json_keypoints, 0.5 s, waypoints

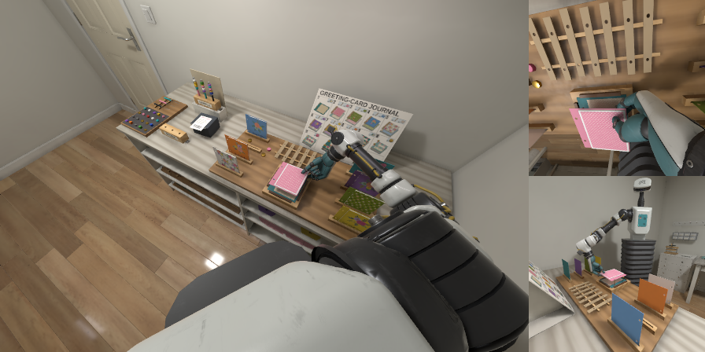R 392 -376 115, 18 91 -36, -4 -36 -93, 0, tips 19 55 117, 24 68 126, 6 68 126, -10 40 66, -21 39 60. Base. Head -25 55. Camera 56 -37 733, 52 -24 -82, -42 -91 0
{"arm": {"points": [370.2, -485.9, 158.6, 392.6, -372.6, 124.5, 391.8, -379.8, 105.9], "thumb": [18.7, 55.2, 117.1], "index": [23.6, 68.3, 126.3], "middle": [6.2, 67.5, 126.1], "ring": [-9.7, 40.3, 66.2], "little": [-21.4, 39.0, 60.0]}, "base": [0.0, 0.0, 0.000], "head": [-0.438, 0.960]}

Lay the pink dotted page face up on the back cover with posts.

{"arm": {"points": [371.0, -484.6, 148.1, 393.4, -371.3, 114.0, 392.5, -378.5, 95.4], "thumb": [19.9, 65.6, 110.8], "index": [22.9, 62.4, 125.2], "middle": [6.0, 63.9, 125.5], "ring": [-9.8, 40.6, 66.2], "little": [-21.2, 39.0, 60.1]}, "base": [0.1, -0.1, 0.000]}
